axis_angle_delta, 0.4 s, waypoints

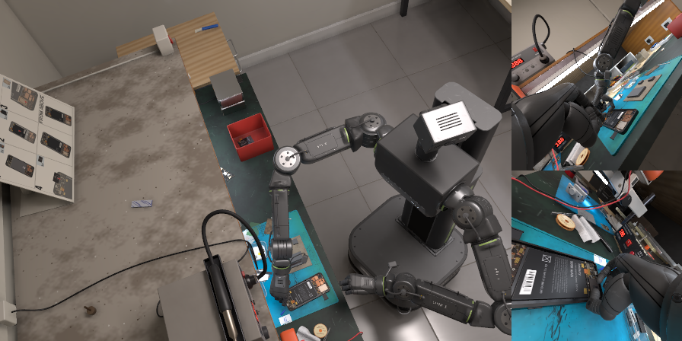R 630 -34 6, 7 7 -100, 73 67 10, 4, tips 14 27 88, 15 52 90, 6 36 62, -8 34 55, -18 33 50. L 465 80 82, 43 -45 -79, -54 57 -62, 0, tips 18 -37 68, 15 -38 104, 5 -37 63, -8 -34 56, -19 -32 50. Base. Camera 789 431 1657, -20 -48 -85, -78 61 -16

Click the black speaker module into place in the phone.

right position: 0.1 -0.1 1.3; rotation: -0.66 0.75 -0.03 0.5; gripper: 0.1; thumb: 0.0 0.2 0.1; index: 0.0 -0.3 0.0; middle: 0.0 0.0 -0.5; ring: 0.0 0.0 -0.3; little: 0.0 0.0 -0.2
left position: 0.2 0.0 -0.1; rotation: 0.65 0.40 0.64 0.1; thumb: 0.0 0.0 0.0; index: 0.0 0.0 0.0; little: 0.0 0.0 0.0
base: 0.0 0.1 0.0
